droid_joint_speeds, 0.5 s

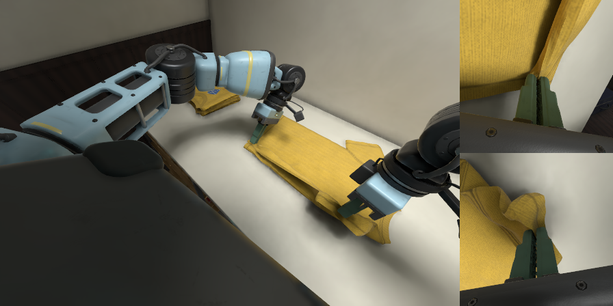R joints 146 27 -111 111 -66 75 6, 433 -91 91, -14 2 -99, -93 35 13, 4. L joints 123 23 -101 64 -68 107 -56, 536 196 26, -53 7 -84, -84 12 54, 3. Torso joints 311. Base. Head 38 53. Camera 202 45 423, 48 37 -80, 61 -79 0

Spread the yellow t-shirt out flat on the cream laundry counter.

[0.12, -0.03, -0.08, 0.28, -0.11, -0.18, 0.45, 0.99, 0.15, 0.29, 0.01, 0.62, -0.05, -0.26, 0.29, 0.99, -0.003, 0.000, 0.000, 0.000, 0.00, 0.00]
